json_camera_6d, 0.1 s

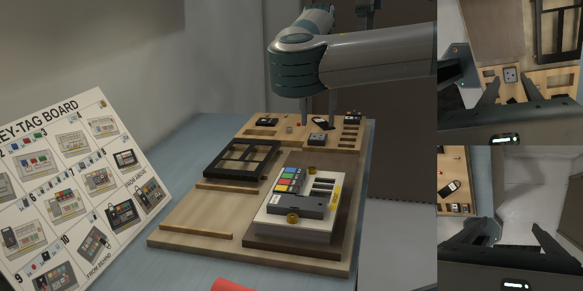R 485 -323 1440, 8 93 36, 46 -35 81, 128. L 259 -64 1138, 7 93 35, -94 -6 35, 58. Base. Camera 469, -7 -93 -36
{"right": {"position": [0.485, -0.323, 1.440], "rotation": [-0.882, -0.104, 0.460, 0.465, -0.352, 0.812], "gripper": 0.128}, "left": {"position": [0.259, -0.064, 1.138], "rotation": [-0.346, 0.356, -0.868, -0.935, -0.059, 0.348], "gripper": 0.058}, "base": [0.000, 0.000, 0.000]}

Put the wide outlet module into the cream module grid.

{"right": {"position": [0.484, -0.323, 1.439], "rotation": [-0.882, -0.105, 0.459, 0.465, -0.353, 0.812], "gripper": 0.128}, "left": {"position": [0.260, -0.064, 1.142], "rotation": [-0.345, 0.364, -0.865, -0.936, -0.061, 0.347], "gripper": 0.058}, "base": [0.000, 0.000, 0.000]}
